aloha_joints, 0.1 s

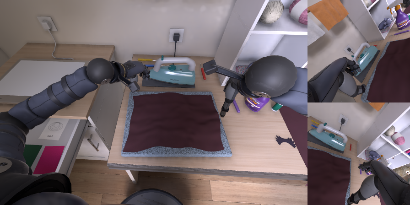R joints 78 41 -71 129 -129 104 -94, 472 -132 962, 0 0 -100, 99 -17 0, 94, tips 15 -7 124, 21 101 126, 4 102 125, -12 101 122, -28 101 104. L joints 35 51 -37 124 37 -66 33, 537 181 904, 27 -8 -96, -89 36 -28, 40, tips 15 -19 125, 21 -74 125, 4 -74 125, -13 -75 121, -28 -77 109. Torso joints 631. Base. Head 15 52. Camera 123 20 1335, 59 16 -79, 26 -97 0
[0.609, 0.884, -0.647, 2.172, 0.642, -1.145, 0.569, 0.42, 0.015, -0.019, 0.125, 0.021, -0.074, 0.125, 0.004, -0.074, 0.125, -0.013, -0.075, 0.121, -0.028, -0.077, 0.109, 1.361, 0.721, -1.248, 2.252, -2.246, 1.821, -1.635, 0.98, 0.015, -0.007, 0.124, 0.021, 0.101, 0.126, 0.004, 0.102, 0.125, -0.012, 0.101, 0.122, -0.028, 0.101, 0.104, 0.631, 0.000, 0.000, 0.000, 0.260, 0.909]

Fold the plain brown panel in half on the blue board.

[0.683, 0.837, -0.710, 2.060, 0.776, -1.100, 0.392, 0.42, 0.015, -0.019, 0.125, 0.021, -0.074, 0.125, 0.004, -0.074, 0.124, -0.013, -0.075, 0.121, -0.028, -0.077, 0.109, 1.383, 0.655, -1.357, 2.265, -2.274, 1.880, -1.437, 0.88, 0.015, -0.003, 0.125, 0.021, 0.097, 0.126, 0.004, 0.097, 0.125, -0.012, 0.097, 0.122, -0.028, 0.096, 0.107, 0.633, 0.000, 0.000, 0.000, 0.261, 0.909]
